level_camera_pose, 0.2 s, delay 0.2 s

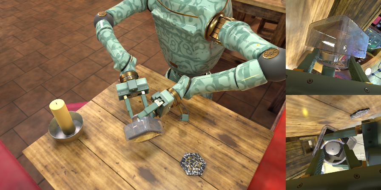R -26 569 455, 26 37 -89, 96 -5 26, 45. L -21 569 429, -79 13 -60, 8 -95 -30, 67. Camera 690, -2 72 69, 100 2 0
R494642364526537411596495526045 L495642357421513440508405470067

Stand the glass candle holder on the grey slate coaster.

R492640371526537411596495526046 L495642358421512440508405471057
